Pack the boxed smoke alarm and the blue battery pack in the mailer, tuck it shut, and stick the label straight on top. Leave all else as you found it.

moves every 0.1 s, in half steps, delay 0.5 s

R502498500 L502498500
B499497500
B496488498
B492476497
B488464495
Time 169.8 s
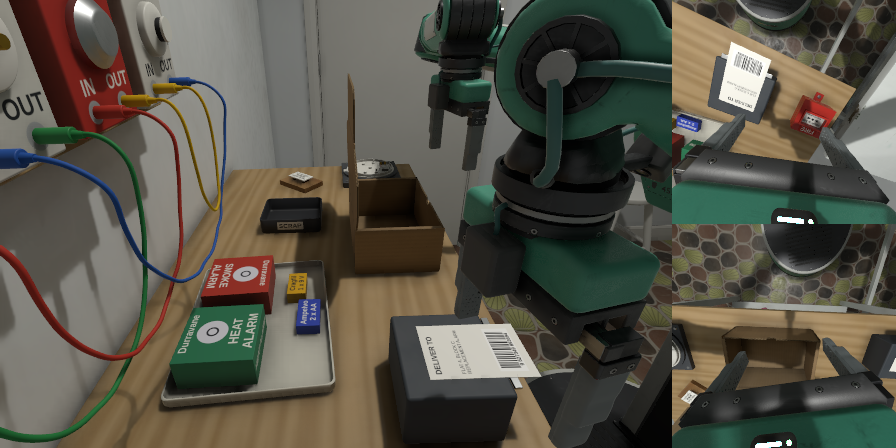C530 R550557407500600500523500403110e564514498 L532561300500600500522500403110e600519238

B484454494
B481447493
B480442492
B479439491
B480440492
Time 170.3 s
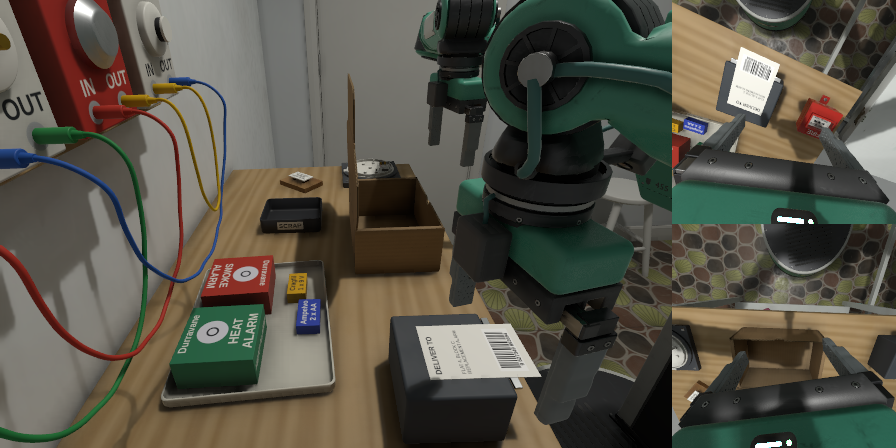C530 R551557414500600501523501403110e565514504 L532562307500600501522501402110e600519244

B480442492
B482447493
B484454494
B488464495
B492475496
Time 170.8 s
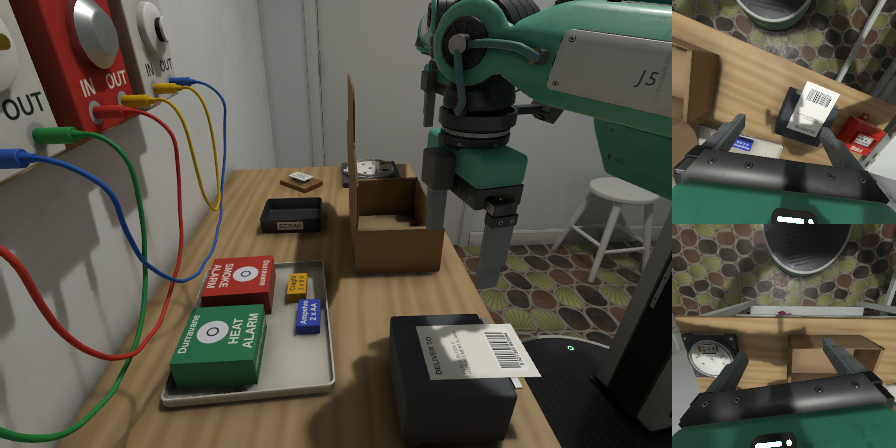C530 R556557450500600500520500402110e572514536 L534561344500600500519500402110e600519276

B496487498
hold
hold
hold
hold
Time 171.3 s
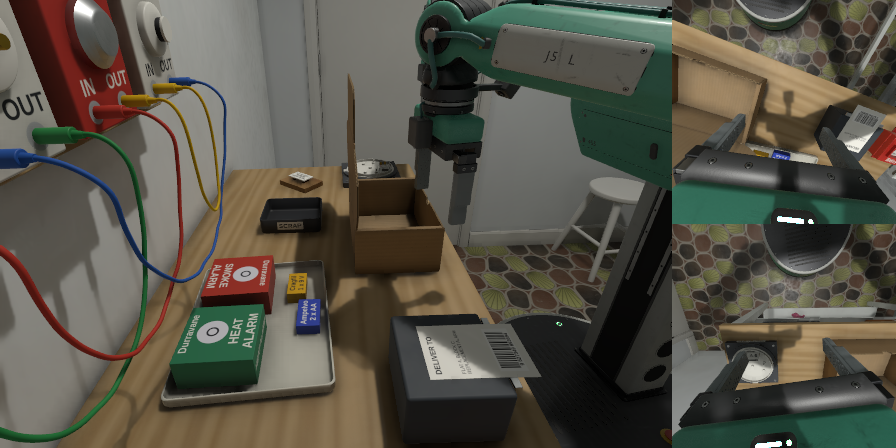C530 R560557479500600500517500402110e579514566 L536561373500600500517500401110e601519305

R502498502500502500460 L502498500
R492494496500510500460 L496500486500500502500
R478488486498522500460 L486504466500500504500
R458480476498540500460 L471506438500502506500
R442472467498556500500 L457508417500502510500
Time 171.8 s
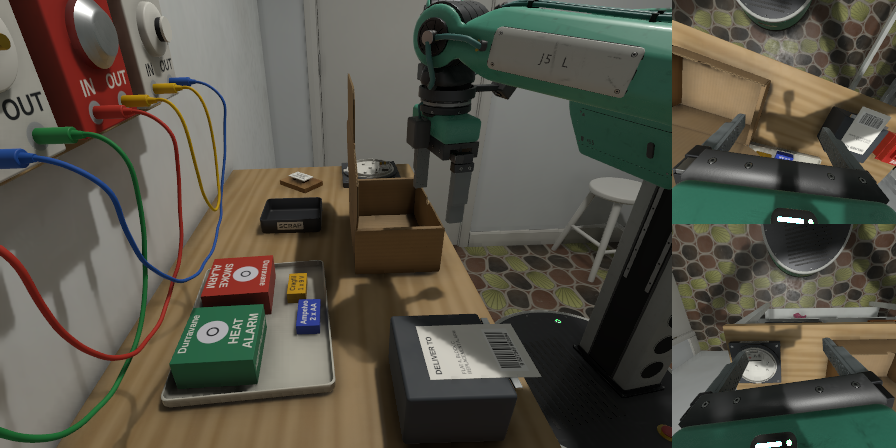C530 R560557480500600501517501401110e579514570 L536562374500600500516500401110e601519309

R432468461496566500500 L441506405498502516500
R428468459496570500500e469476454 L429506405498504518500
R426468459496572498500e469474450 L417502417498504518500
R426470459496572498500e469476446 L405498437498504518500
R424472459496574498500 L390492465496504520500
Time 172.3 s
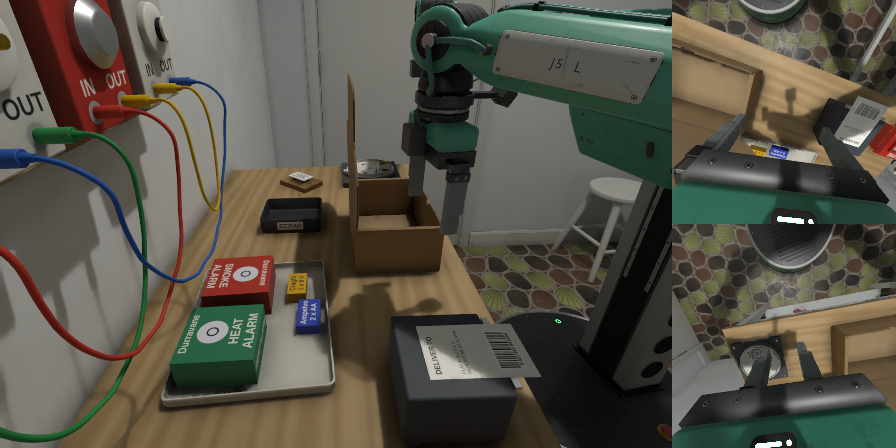C530 R554555477500600499495499400034e577513567 L531563366497600500516501401110e603520307

R424474459496574498500 L382486491496504520500e439492563
R426476457496572498500 L382484517496504518500e433490579
R429478455496570498500 L386484535496504520500e433494587
R430480457496568498500 L393492553496504520500
R436486461496562496500 L399502565496504520500
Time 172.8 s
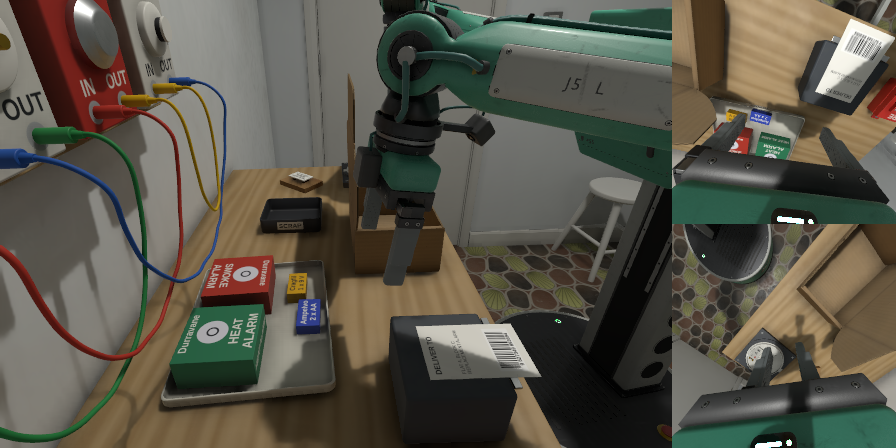C530 R534547466501600496435497424034e569507555 L509564344482598500512502401110e604522305

R450488471496548498500 L409516579498504520500
R468492482498532500500 L421530583498502518500
R488494492 L437548579496502516500
R500496498500504500500 L453566569496502512500
L473574546
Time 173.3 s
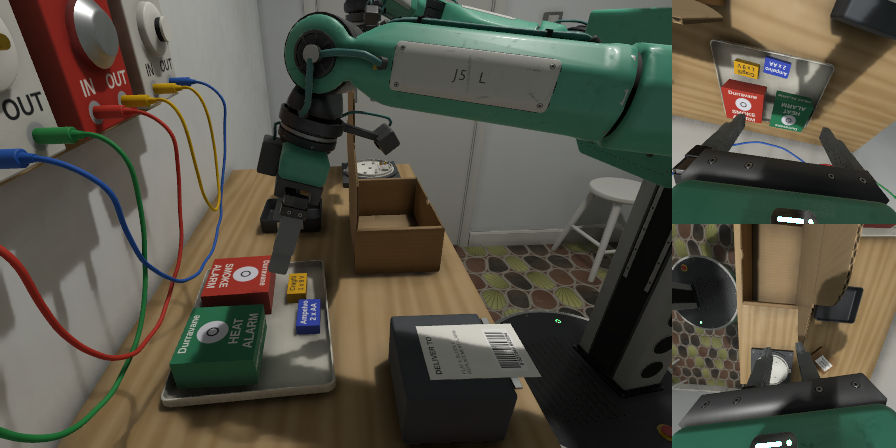C530 R514541454501600492402499479034e562502539 L478562351467594498509501400110e588520325

L488572528
L496554512
R502498498 L502532504
L506512502
L506502502
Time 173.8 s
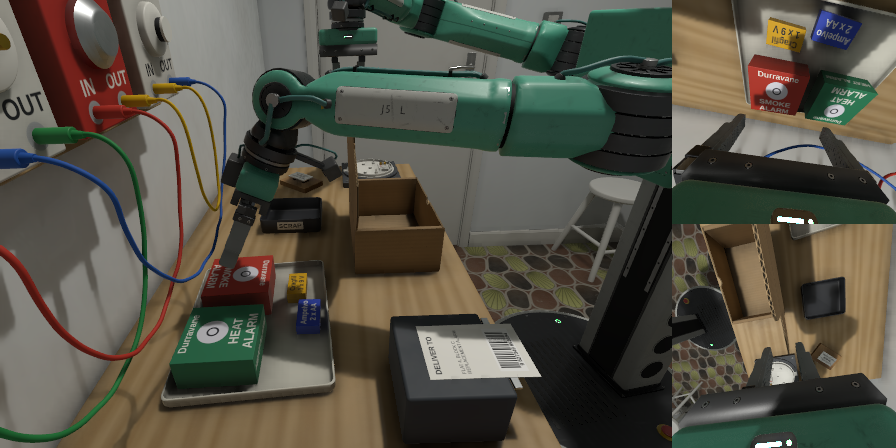C530 R507540451500600491400500499034e559501531 L460575370456590497506499400110e577527349

L504496500500500502500
hold
hold
hold
hold
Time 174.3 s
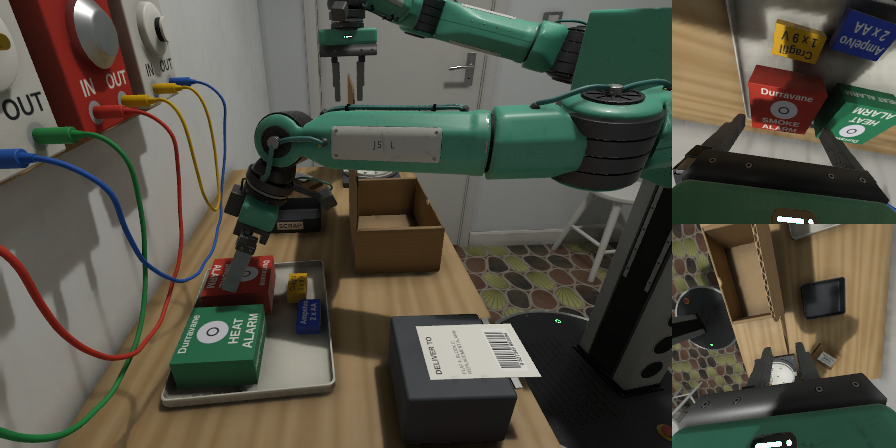C530 R507540451500600491400500499034e559501531 L459585372455589497507500400110e575534354

R504498500 L506496500
R506496498 L508496500e500494504
L508496500
hold
hold
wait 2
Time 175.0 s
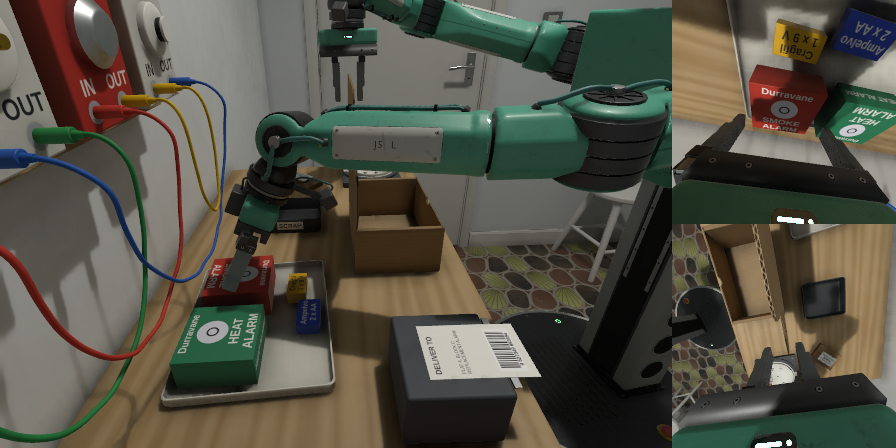C530 R507540451500600491400500499034e559501531 L459585372455589497507500400110e575534354

Le498490512
L504496500e498478514
L504492498e496472514
Re498502494 Le496474516
Re498504494 Le496478518
Le496480522
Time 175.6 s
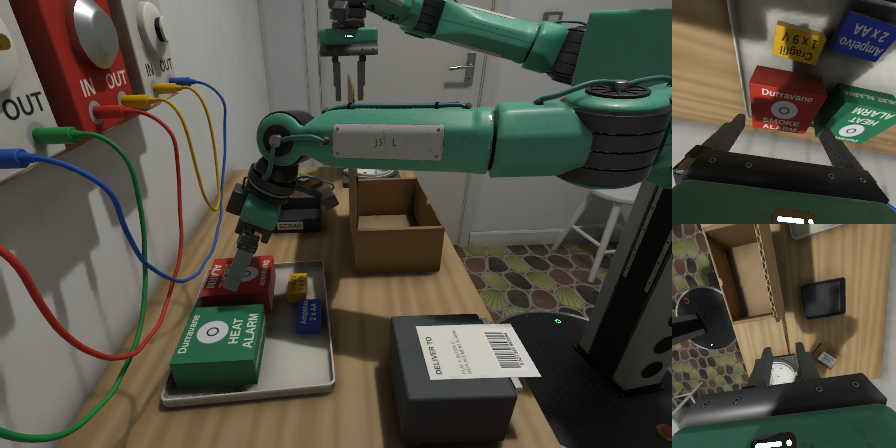C530 R508540451500600491400500499034e559501531 L459585372455589497507500400110e576532353

L504496500e496484524
Le498484524
L504496500e498484526
Le498484528
L504496500
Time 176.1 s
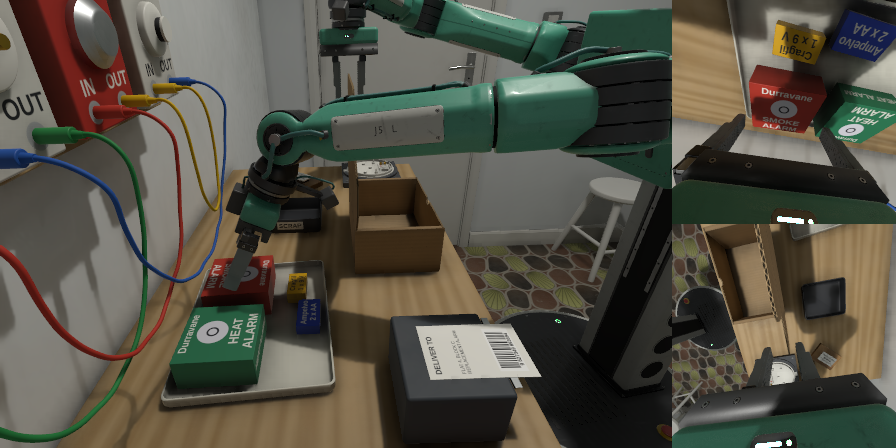C530 R508540451500600491400500499034e560501531 L459585372455589497507500400110e575524353

hold
hold
L510502500502502498500
L514506502502502494500
L514516504500500490500
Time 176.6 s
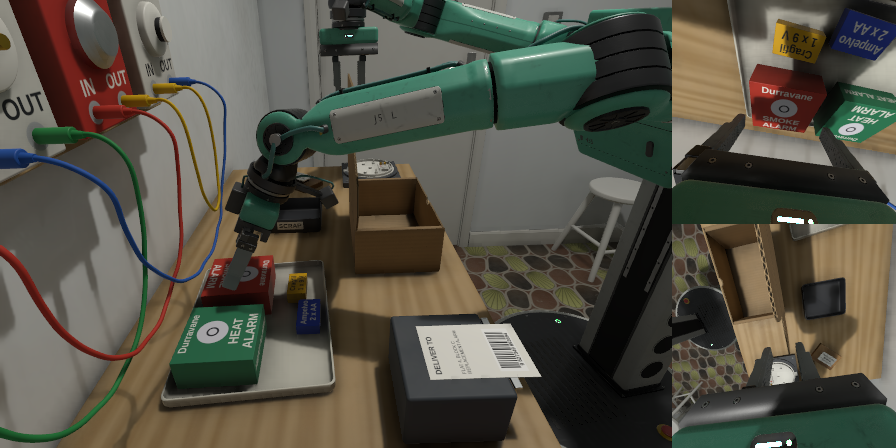C530 R508540451500600491400500499034e559501531 L459585372455589497507499400110e575517357

L514528504500500490500e494548522
L510538504e496552514
L508542498500498498496
L506530500
L506516500500500502496
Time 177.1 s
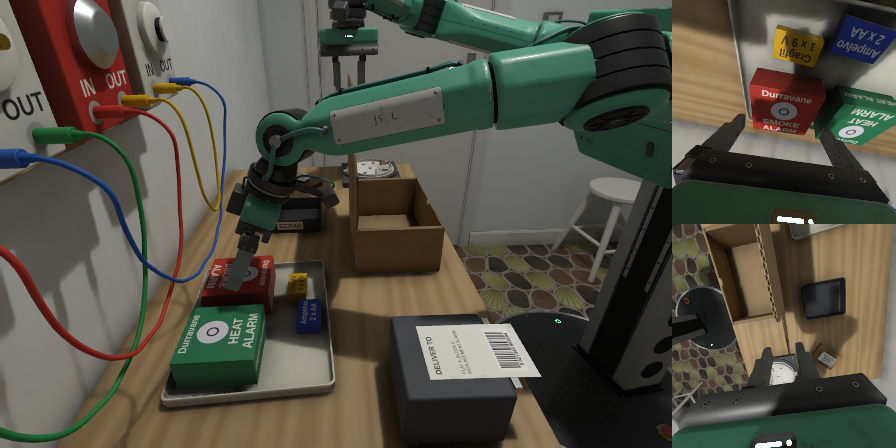C530 R508540451500600491400500499034e559501531 L460586373458591498506500400110e575517358

L504504500
L506500500500500500496
hold
L504498500500500500496
hold
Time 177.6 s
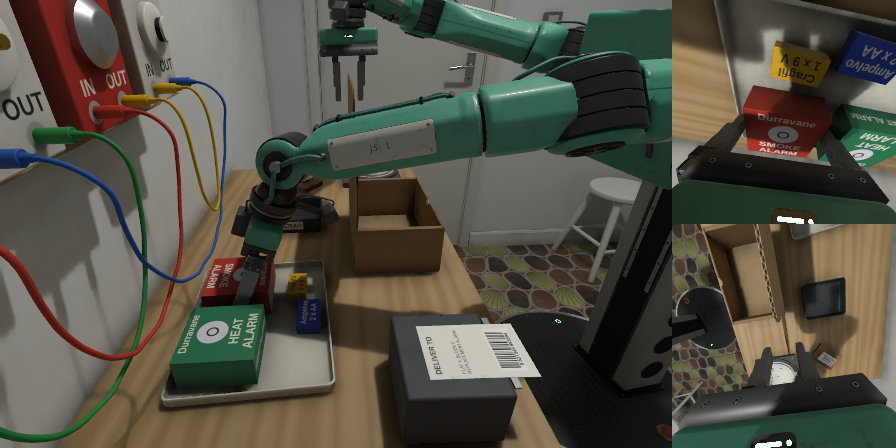C530 R508540451500600491400500499034e559501531 L461596373461592498506500400103e574526360

L506498500500500500496
hold
L506498500500500500505
hold
L506496500
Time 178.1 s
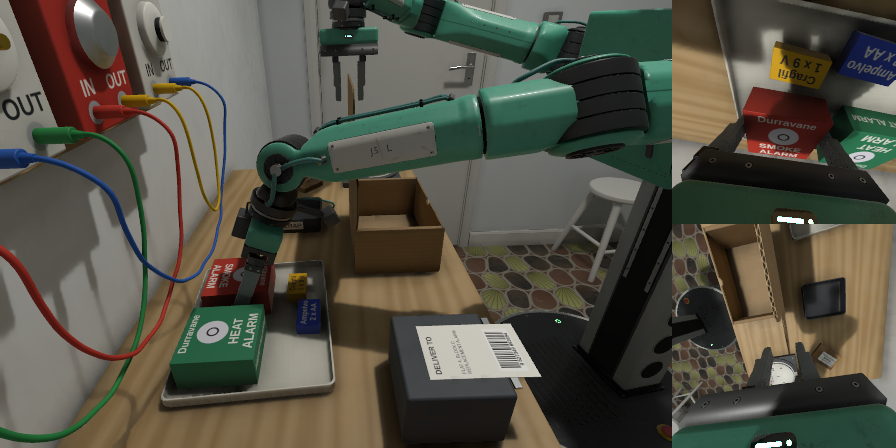C530 R508540451500600491400500499034e559501531 L461596373461592498506500400099e574526360

L506488500
L506474498
L504450496
L506432490
L508426468
L513436442
L517458412e513482456
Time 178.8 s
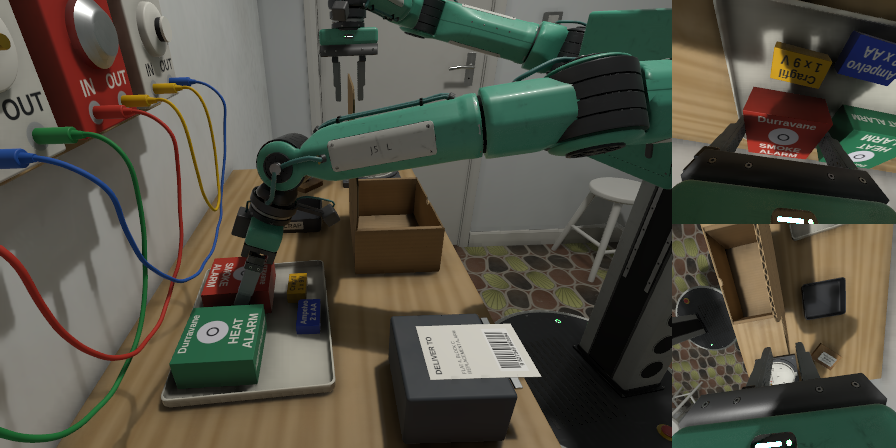C530 R508540451500600491400500499034e559501531 L461595373461592498506500400098e574526360

L525478390e521488438
L539494380e529490418
L553500385e539488406
L573494403500502500500e557474397
L591484423e569462395
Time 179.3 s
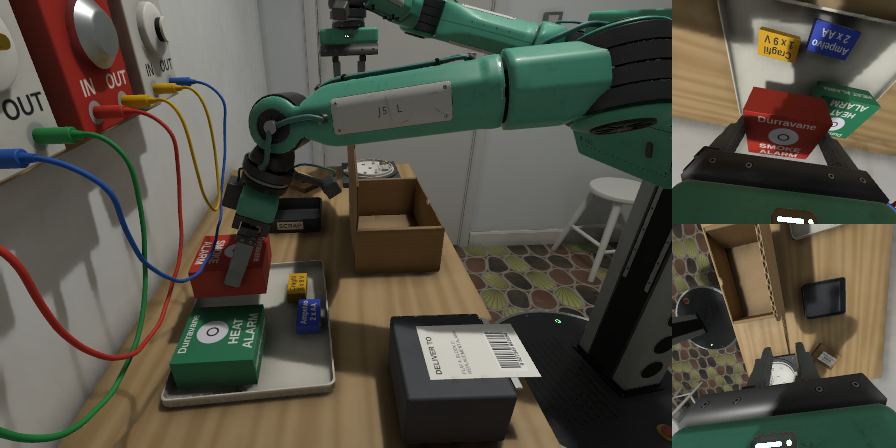C530 R508540451500600491400500499034e559501531 L462580365461592498506500400098e576518354

R504498502 L609476451e581458397
L618468479500502498500e591466403
L622462505502504498500e589466419
L622460525502504498500e583462437
L617464547e573472451
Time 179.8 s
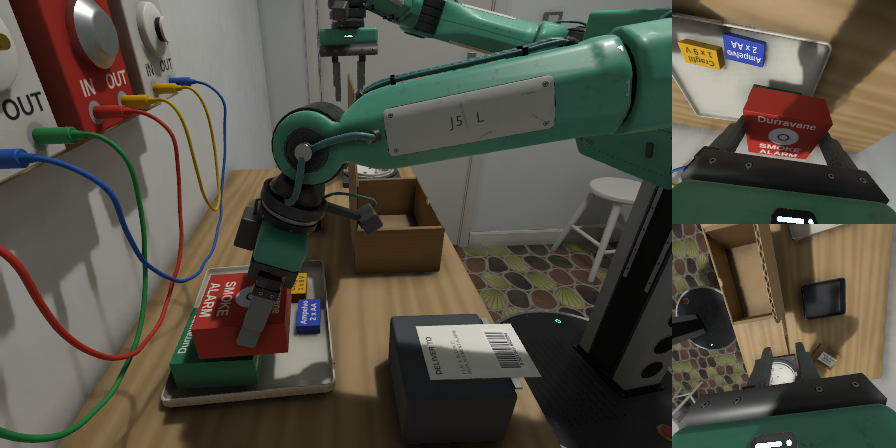C530 R508540450500600491400500499034e560501531 L475578336460592498505500400098e587510329

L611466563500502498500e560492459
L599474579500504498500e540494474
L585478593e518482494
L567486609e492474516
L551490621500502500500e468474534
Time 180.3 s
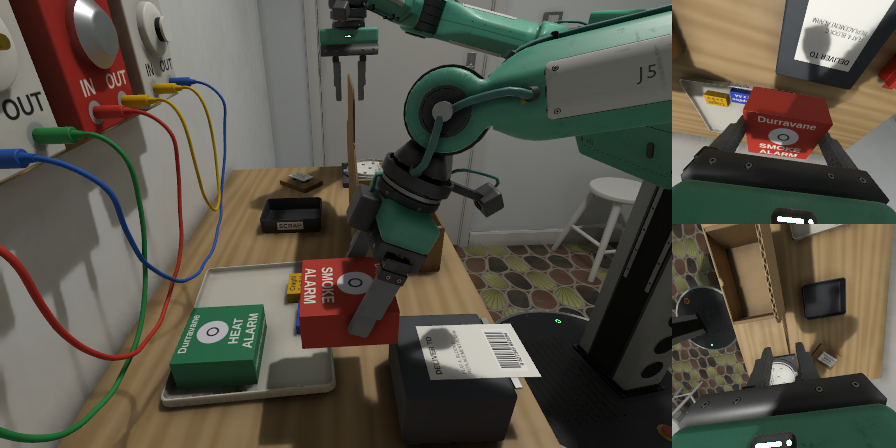C530 R508540450500600491400500499034e559501531 L506569334460592499503501400098e611499304

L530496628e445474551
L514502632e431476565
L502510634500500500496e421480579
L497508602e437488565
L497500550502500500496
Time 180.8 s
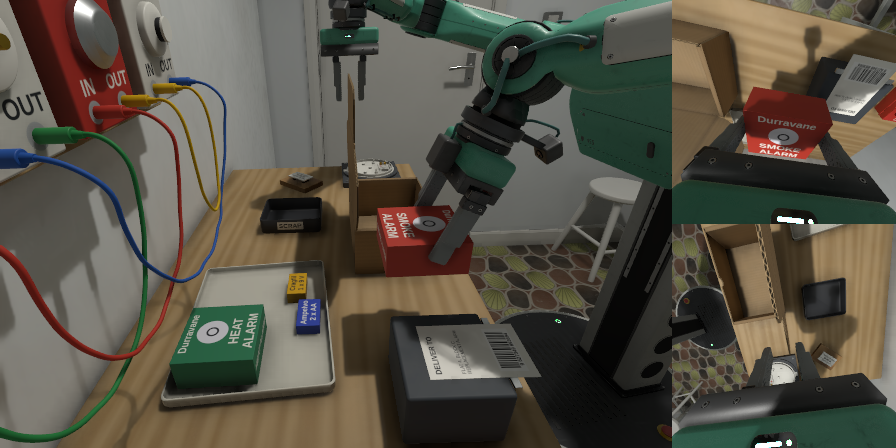C530 R508540450500600491400500499034e559501531 L529564357461592500501500400098e622494299

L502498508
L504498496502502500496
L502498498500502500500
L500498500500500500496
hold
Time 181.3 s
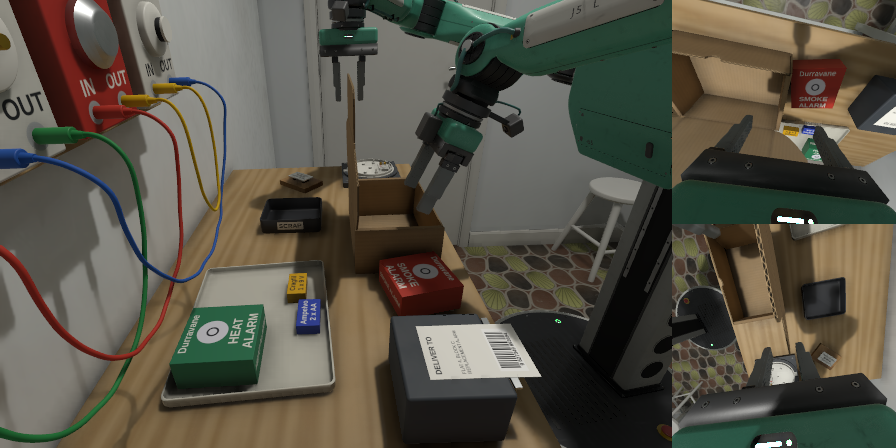C530 R508540451500600491400500499034e559501531 L531565388460592499501499400085e606487315

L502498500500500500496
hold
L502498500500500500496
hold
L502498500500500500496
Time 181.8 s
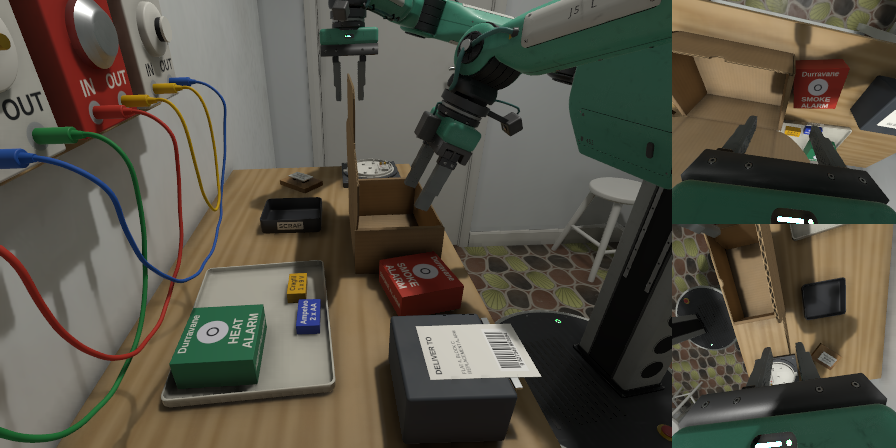C530 R508540451500600491400500499034e559501531 L531565388461592500500500400077e606487315

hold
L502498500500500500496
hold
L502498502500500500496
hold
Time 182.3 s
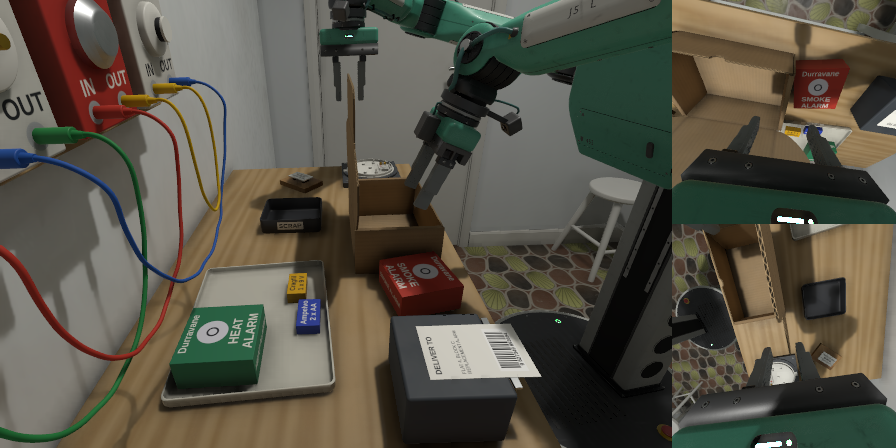C530 R508540451500600491400500499034e559501531 L531565388461592500500500400065e605488315

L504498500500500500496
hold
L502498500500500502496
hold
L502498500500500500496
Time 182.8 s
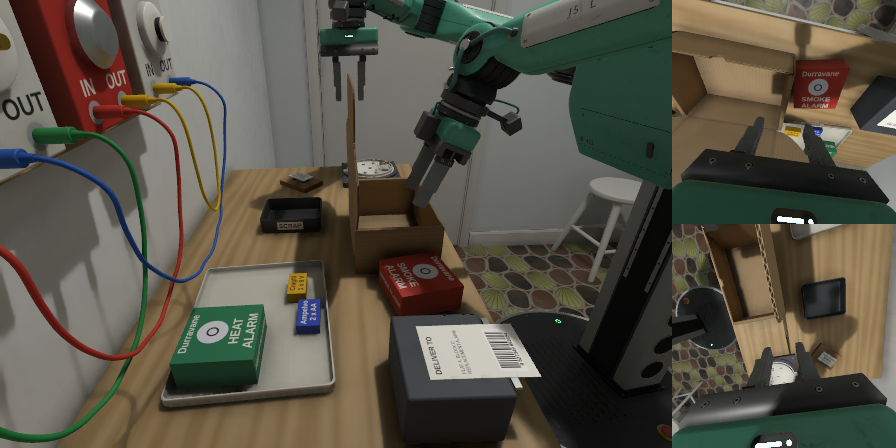C530 R508540451500600491400500499034e559501531 L531565388461592500500501400057e605488315

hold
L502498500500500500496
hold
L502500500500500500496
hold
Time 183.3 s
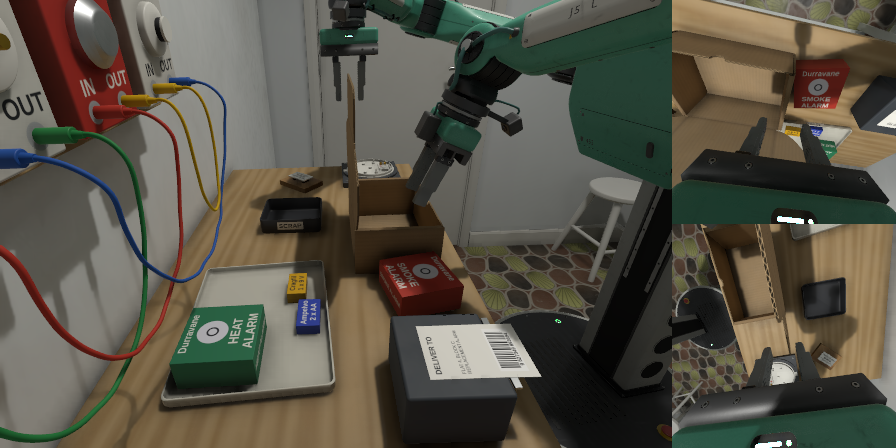C530 R508540451500600491400500499034e559501531 L531565388460592500500501400045e606488315

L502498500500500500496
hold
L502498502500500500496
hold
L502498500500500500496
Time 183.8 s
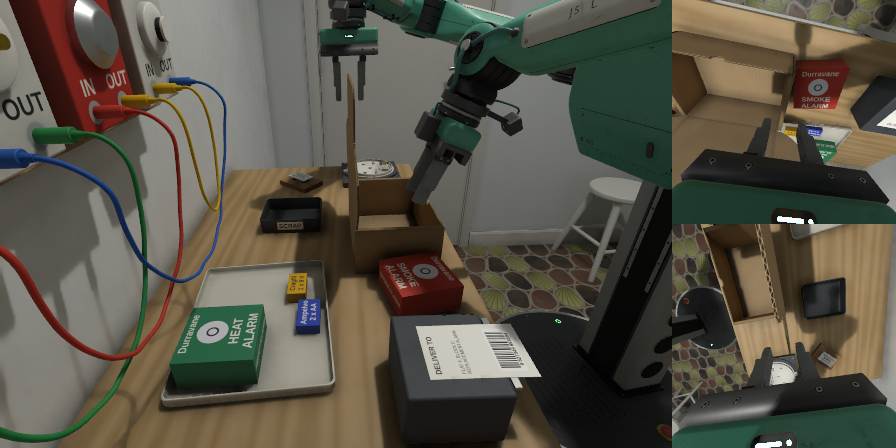C530 R508540451500600491400500499034e559501531 L531565387461592500500501400037e606488315

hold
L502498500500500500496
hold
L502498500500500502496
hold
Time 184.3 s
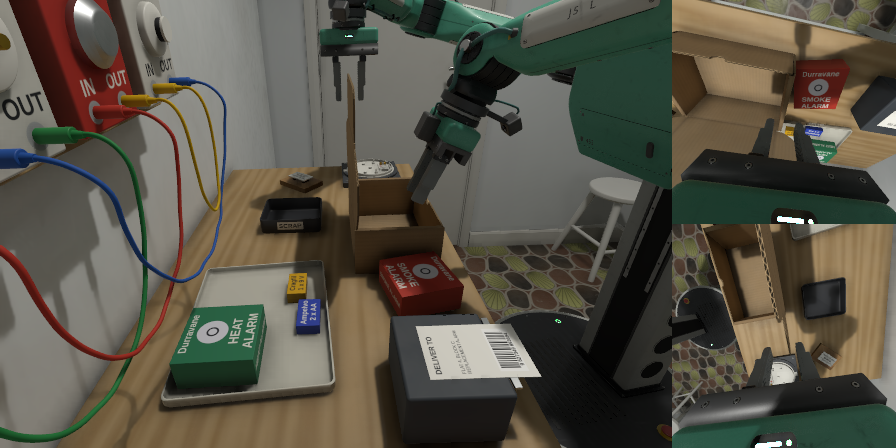C530 R508540451500600491400500499034e559501531 L531565388461592500500501400025e605488315

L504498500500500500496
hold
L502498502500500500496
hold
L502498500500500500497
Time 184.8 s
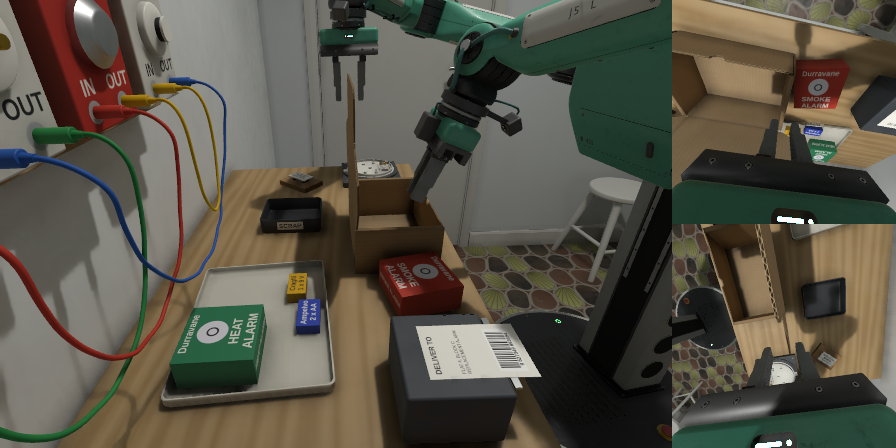C530 R508540451500600491400500499034e559501531 L531565387460592500500501400017e606488315

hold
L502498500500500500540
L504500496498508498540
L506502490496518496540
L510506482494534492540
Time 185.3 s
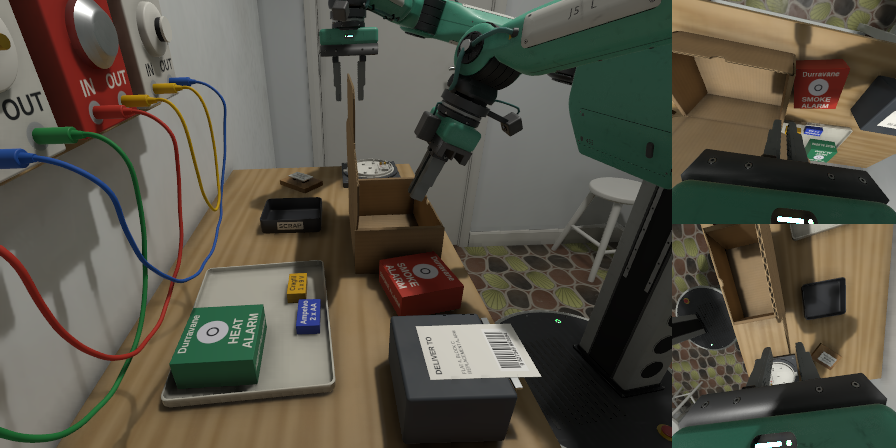C530 R508540451500600491400500499034e559501531 L531565388461592500500501400002e606488315

L514510476492550490540
L516514470490560488540e514524472
L516516468490566488527e514526474
L516518468492568490500e512532474
L514518470494568492500e510536476
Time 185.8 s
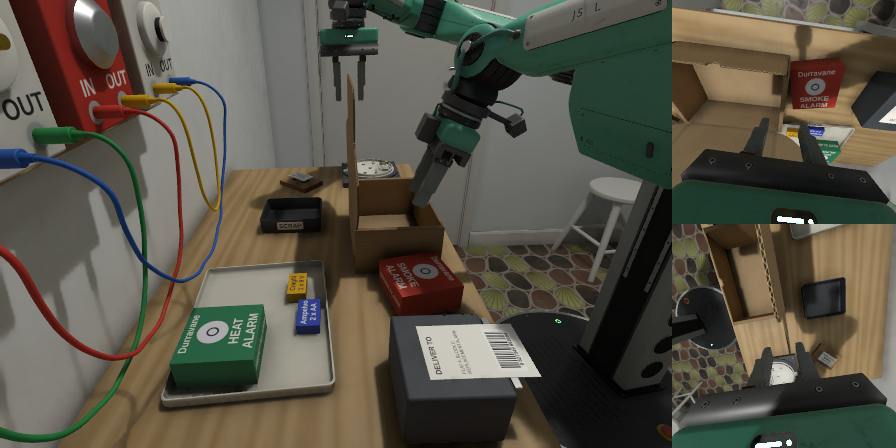C530 R508540451500600491400500499034e559501531 L531566386463593502491499400054e606489314

L504518472496568492500e502538482
L494518476498570494500e492540492
L486524482500566496500e484538500
L484532488502560496500e478540506
L486542492502544498500
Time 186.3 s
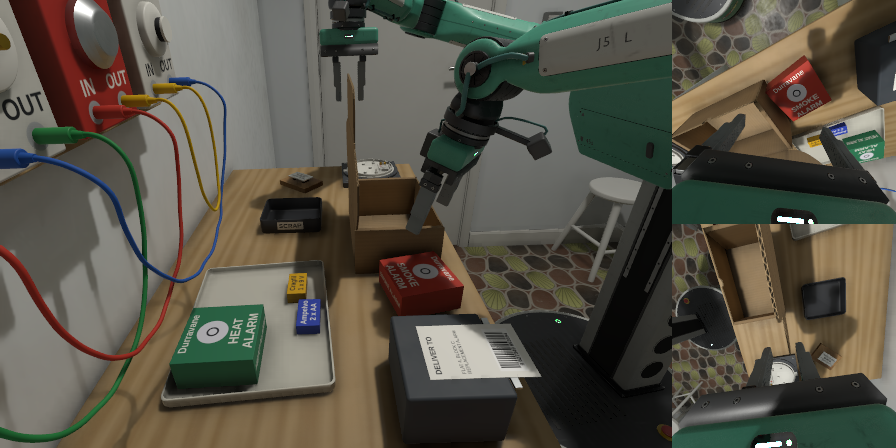C530 R508540451500600491400500499034e559501531 L535570378477596513438495422110e611495306

L492550496502528500500
L498544500500514500500
L500532500
L502514502
hold
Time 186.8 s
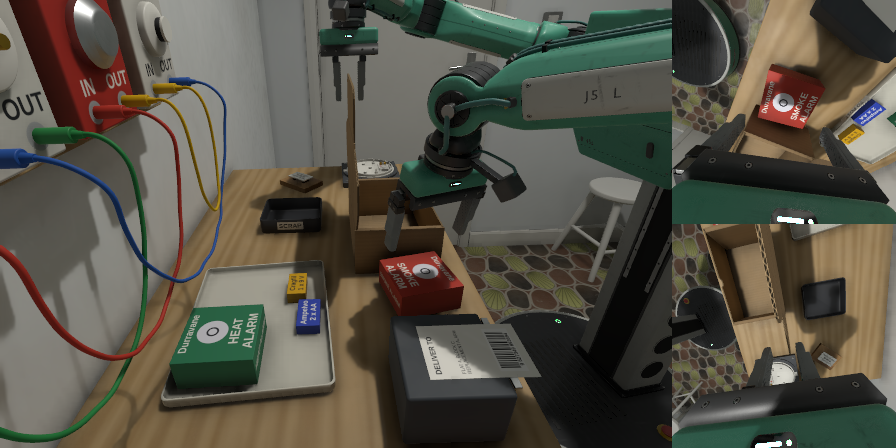C530 R508540451500600491400500499034e559501531 L532577373493597522405500469110e610505304

hold
L502498500
hold
hold
hold
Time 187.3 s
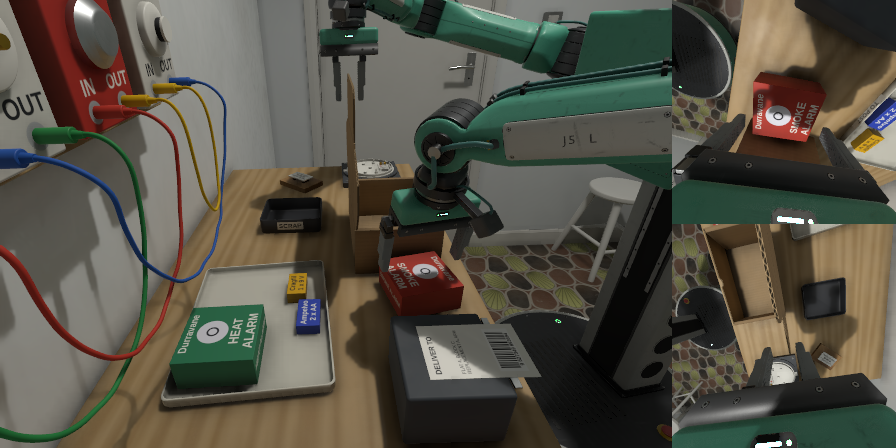C530 R508540451500600491400500499034e559501531 L531586372495597523402500478110e607511304

L500500502
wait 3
L502502500
L502508500
L502522502
L500532502e490514506
L500540502e488516508
L502538500500500500496e490518506
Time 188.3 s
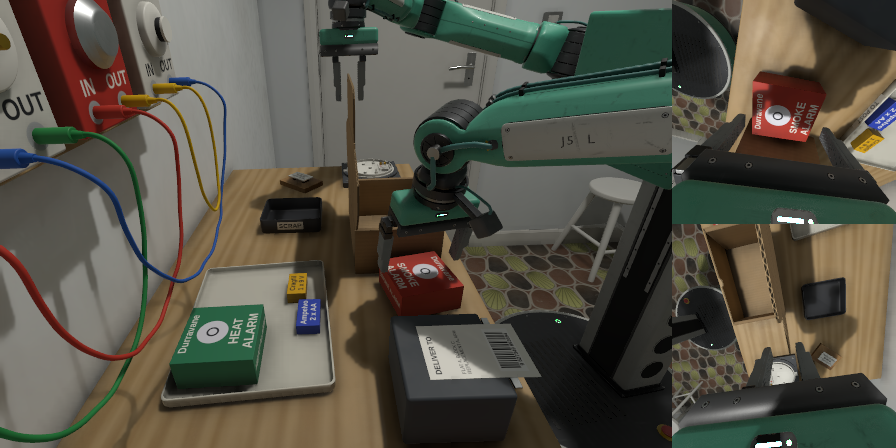C530 R508540451500600491400500499034e559501531 L531586372495597523402500478110e607512305

L504532500e492520504
L502518500500500502496e494510504
hold
L502500502500500500496
hold
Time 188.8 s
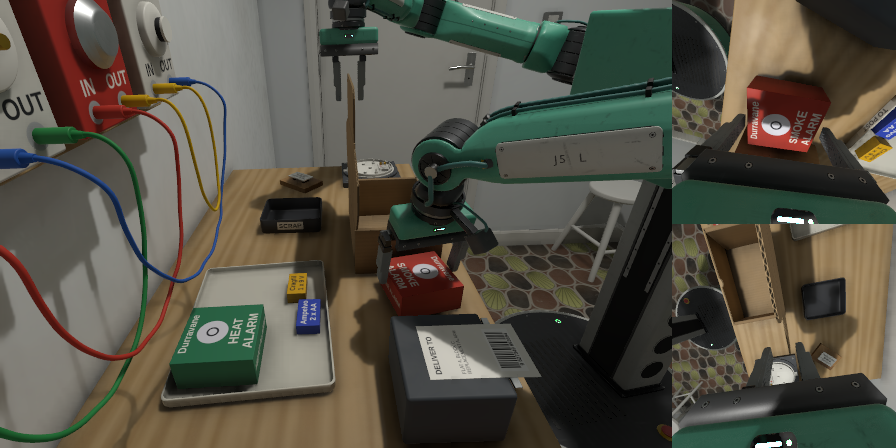C530 R508540451500600491400500499034e559501531 L531593373495597523402500478110e605514305

L502498500500500500496
hold
L502498500500500500496
hold
L502498502500500500505
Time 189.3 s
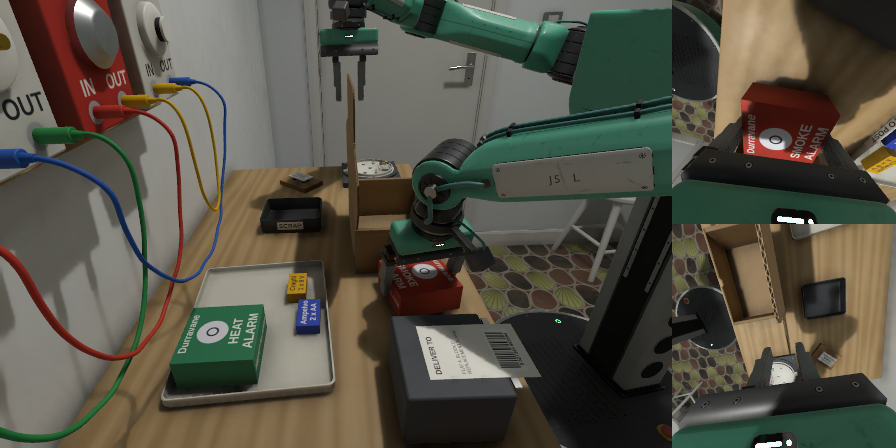C530 R508540451500600491400500499034e559501531 L531598373495597524402500478100e605516305

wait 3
L502490496
L502478492
L504454486
L506432482
L508410478500492500500e522464488
L510398482498482500500e522452492
L512402502496466498500e514448502
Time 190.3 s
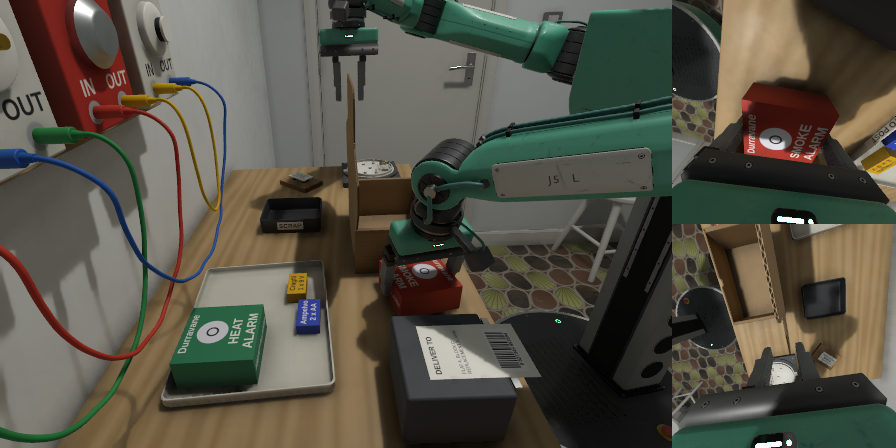C530 R508540451500600491400500499034e559501531 L531598372495597524402500478098e605516305

L510414532496450496500e498446518
L505438570496440496500e476446540
L501456602496432498500e455442563
L497474622496428500500e443444581
L493486626498428502500e437450595
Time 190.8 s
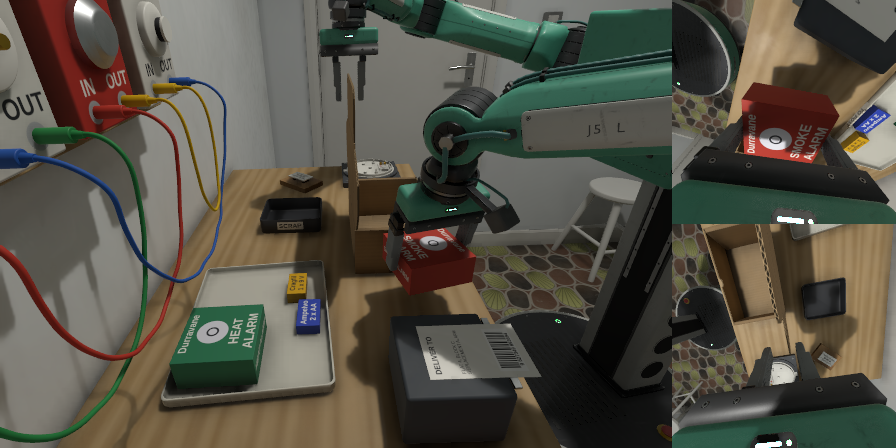C530 R508540451500600491400500499034e559501531 L532579367493597523404500472098e611508302

L487500626502428504500e435458607
L479510620504428504500e437468615
L471518610504434506500
L467522594502442506500
L471520566502458506500
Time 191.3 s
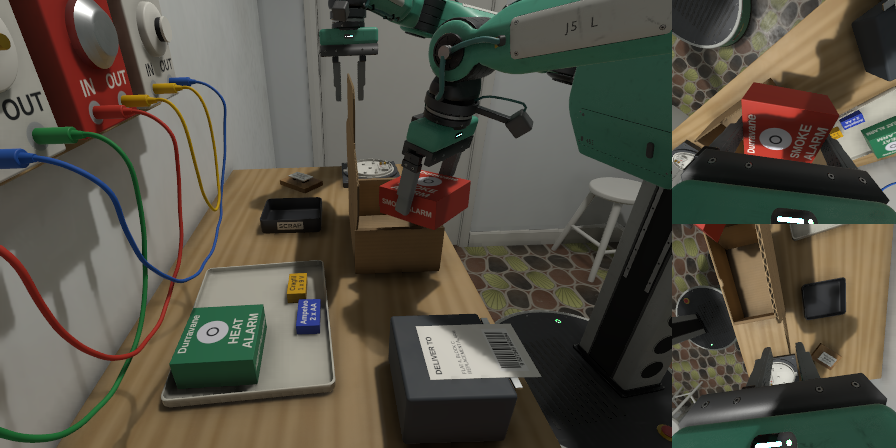C530 R508540451500600491400500499034e559501531 L533565387486598512434500425098e604492314

L482514540502476504500
L492504516502490504500
L500498502502496502500
hold
L502498498
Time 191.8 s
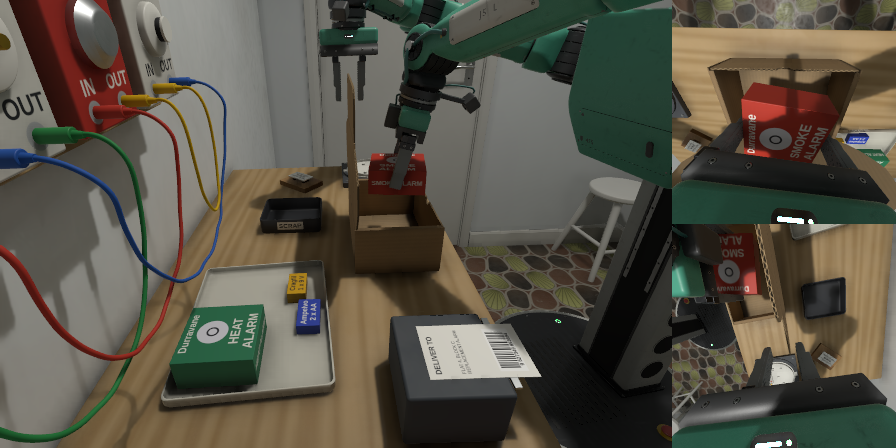C530 R508540451500600491400500499034e559501531 L527568417478597501489499401098e589485343

hold
hold
L504508498e496504506
L504524498e494510506
L504550498e486526508
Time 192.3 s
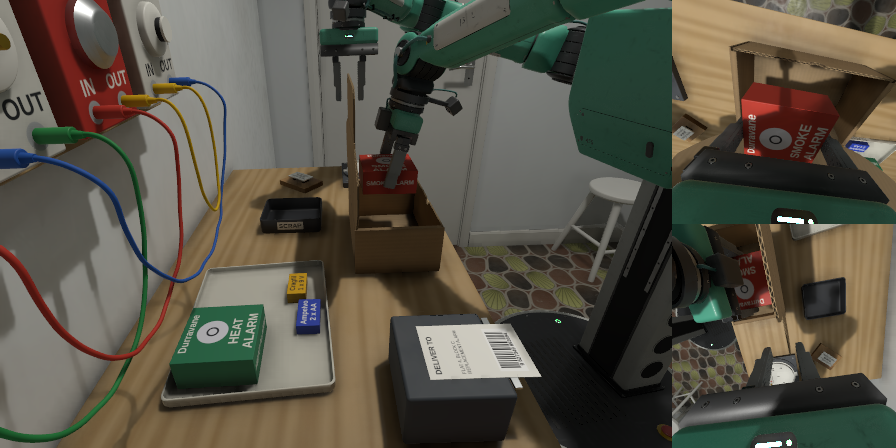C530 R508540451500600491400500499034e559501531 L524570422476597500501500400098e586486349

L504570498e480540508
L504582498e478544510
L502582498e478548512
L502566500e482540512
L504550500e486532510
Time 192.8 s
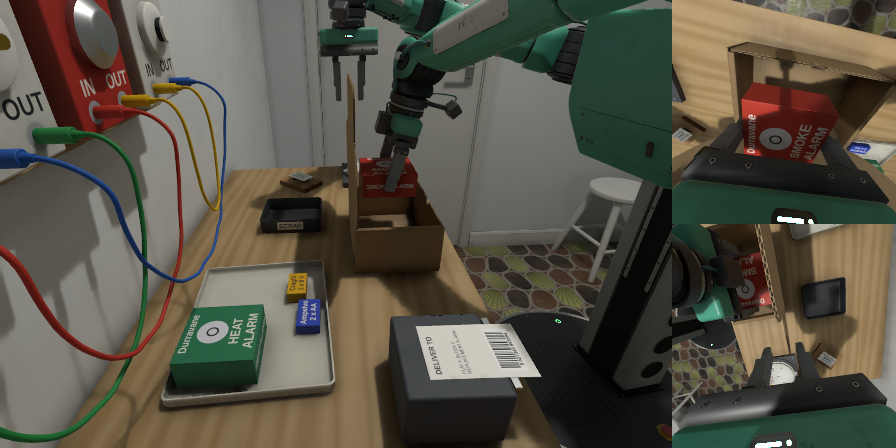C530 R508540451500600491400500499034e559501531 L524573422476597500501500400098e586486350

L504528498
L504516498500500500512
hold
hold
hold
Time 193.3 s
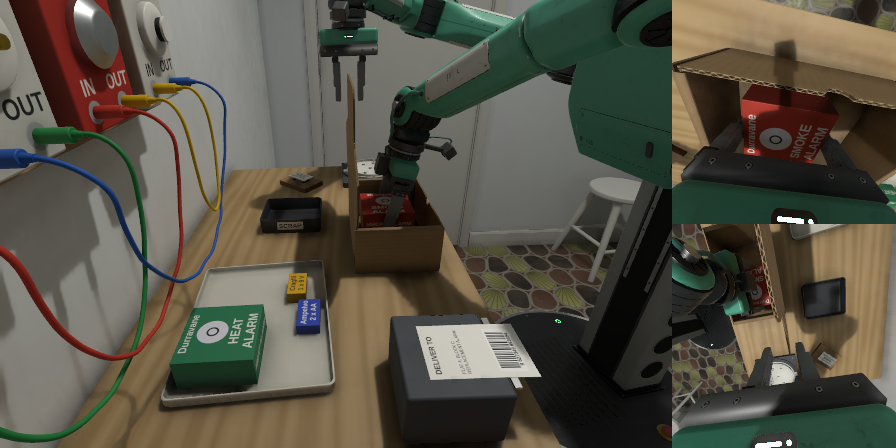C530 R508540451500600491400500499034e559501531 L524593422476597500501500400098e581496352

hold
hold
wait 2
L502498498
hold
hold
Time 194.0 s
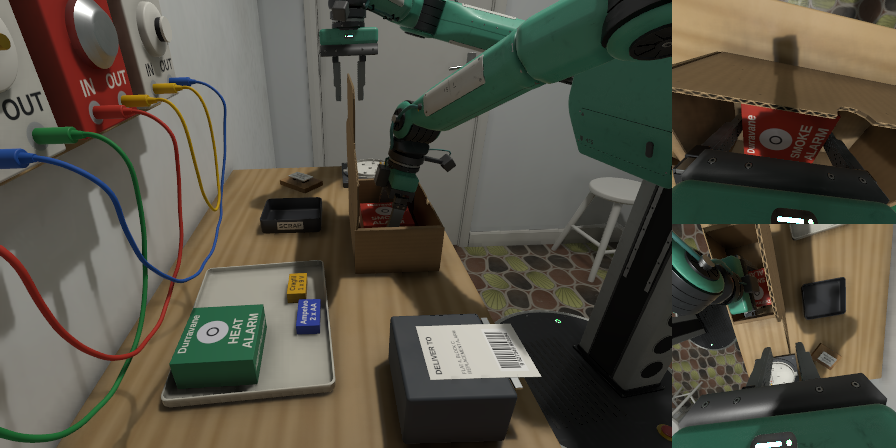C530 R508540451500600491400500499034e559501531 L524598422476597500501500400110e580498353

hold
L502486498
L502468498
L502436498
L504412494500500500460e520458486
L504400476500504500460e528452472
L507404452496512498460e535460454
L507424420494528496465e537480430
L507450392490542492500e541498414
L506472374488554490500e541514408
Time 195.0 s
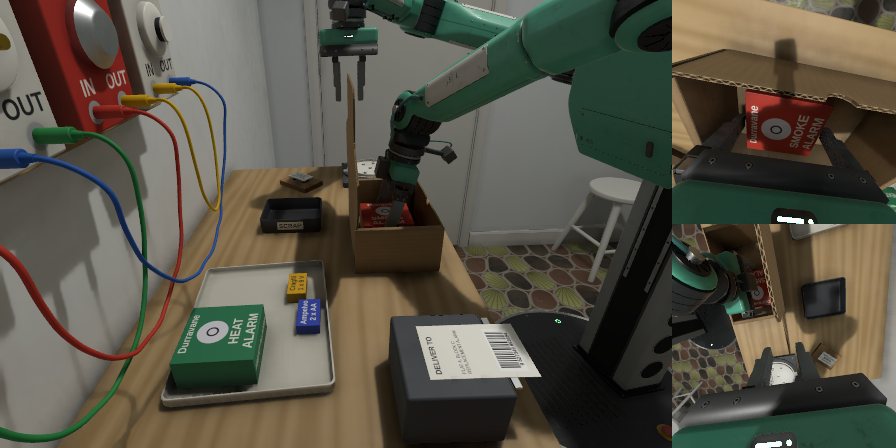C530 R508540451500600491400500499034e559501531 L524591422476597500501500400110e581495351

L504484372488560490500e539524414
L496490372488562490500e537530422
L488492372488564490500e531532438
L471494378488566490500e519536456
L453494383490566490500e502538476
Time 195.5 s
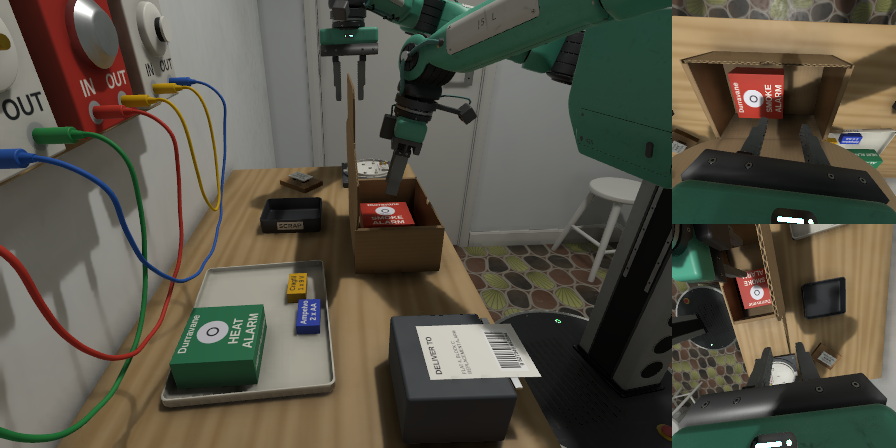C530 R508540451500600491400500499034e559501531 L525570406478598500482496402047e592486336

L435500399492564490500e478544502
L417506415492566490500e458546530
L405520445494566490500e433552563
L398534473494564492500
L410556505496554494500
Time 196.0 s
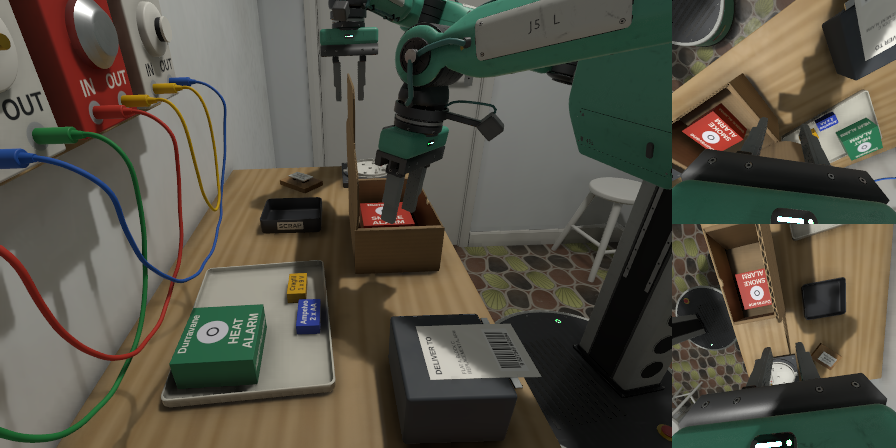C530 R508540451500600491400500499034e559501531 L521567372487599500431491428047e601493317

L428574525496540496500
L456586529496524498500
L478584522498512502500
L494566512e482544532
L500540504e490526520
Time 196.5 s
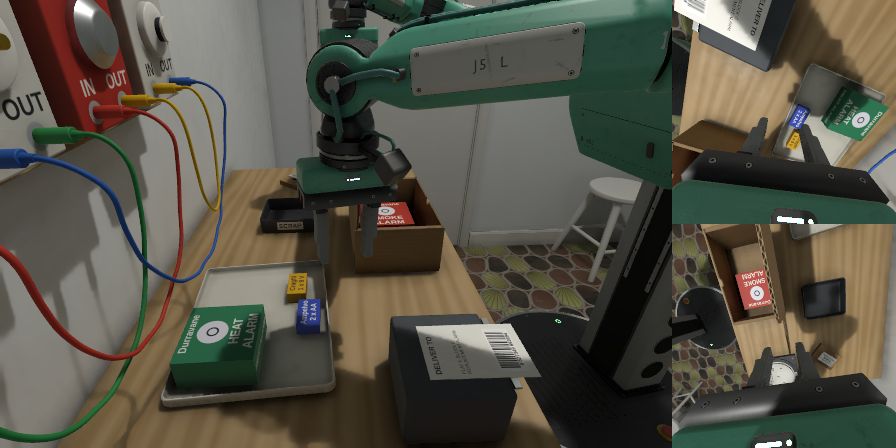C530 R508540451500600491400500499034e559501531 L499571353498600501402498480047e590506326

L502514504
hold
hold
hold
L504502500
